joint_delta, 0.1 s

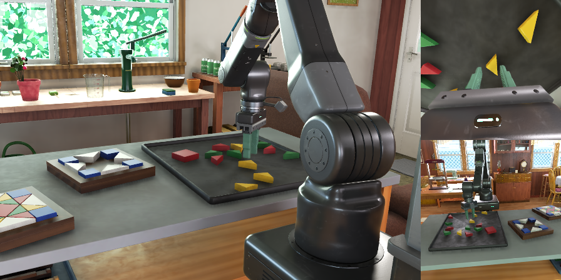R joints 9 45 86 0 49 -43, 551 -147 915, 0 0 -100, -56 83 0, 41. Torso joints 496. Base. Camera -445 547 1278, 84 -47 -26, -48 -87 2

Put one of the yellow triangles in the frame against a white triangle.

R499499501500500502500
